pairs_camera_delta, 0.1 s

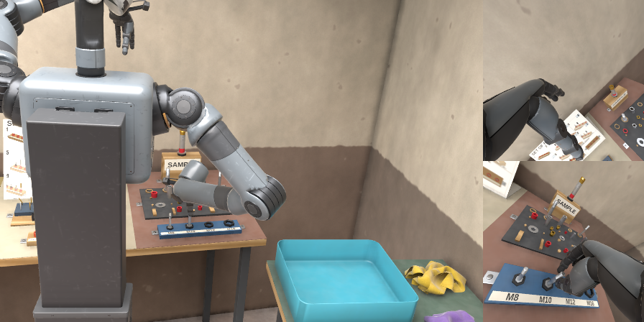R -173 170 1655, -11 90 41, 10 -41 91, 1, tips 17 35 124, 25 60 125, 6 45 64, -14 43 57. L -392 -386 1640, -9 92 38, 11 39 -92, 96, tips 17 13 122, 29 -106 123, 6 -107 125, -18 -107 121. Camera 875, 9 -92 -38

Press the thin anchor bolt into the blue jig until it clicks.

R: position x=+1 y=-8 z=-3 grip=+9 thumb thumb_x=+0 thumb_y=-6 thumb_z=+0 index index_x=+0 index_y=+5 index_z=+0 middle middle_x=+0 middle_y=-1 middle_z=+5 ring ring_x=+0 ring_y=-1 ring_z=+5 | L: position x=+0 y=+0 z=+0
